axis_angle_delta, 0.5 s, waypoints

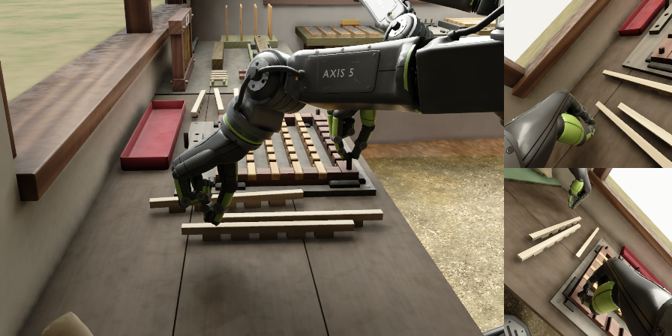R 331 95 56, -1 0 -100, 87 49 -1, 0, tips 15 36 124, 16 56 125, 7 45 63, -10 43 56, -22 42 51. L 483 389 48, -1 -1 -100, -100 -1 1, 0, tips 14 -38 123, 19 -49 125, 6 -44 68, -10 -41 60, -21 -40 55. Base. Camera 220 1016 378, 28 -89 -36, -95 -30 -1

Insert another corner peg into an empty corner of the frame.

right position: 0.1 0.0 0.2; rotation: -0.83 0.55 -0.13 0.1; gripper: 0.5; thumb: 0.0 -0.4 0.0; index: 0.0 0.4 0.0; middle: 0.0 0.0 0.0; ring: 0.0 0.0 0.0; little: 0.1 0.0 0.0
left position: 0.0 0.0 0.0; thumb: 0.1 -0.3 -0.2; index: 0.0 -0.2 0.0; middle: 0.0 0.0 0.0; ring: 0.0 0.0 0.0; little: 0.0 0.0 0.0
base: 0.0 0.0 0.0
